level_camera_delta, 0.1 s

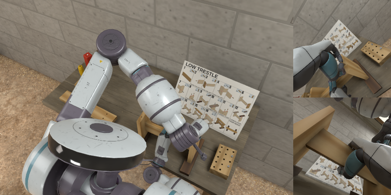R 83 1120 718, 51 18 84, 9 -98 15, 24, tips 22 29 149, 30 80 151, 7 66 151. L 171 1008 600, -9 97 22, -65 11 -75, 0, tips 24 -47 132, 28 -69 134, 9 -56 79. Base. Camera 1222, -3 77 64, 100 4 0

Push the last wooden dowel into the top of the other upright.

R500500500499500499486t504543485i499485497m500492497 L500503500t502489495i501509495m500500500
